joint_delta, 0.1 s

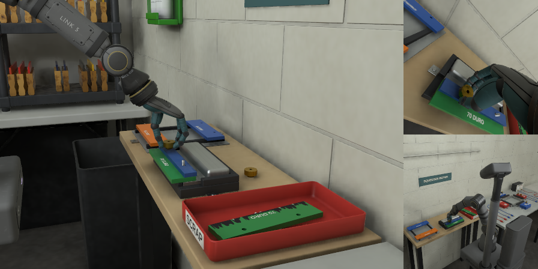R joints -63 20 -60 122 19 14 6, 495 41 63, -1 2 -100, 98 -22 -1, 18, tips 13 23 104, 21 55 106, 5 53 105. Torso joints 526. Base. Camera 245 -834 342, 34 90 -27, 94 -35 0

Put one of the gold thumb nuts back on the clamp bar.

R341738327430546674833485t503522492i498486496m500492497 B500500500
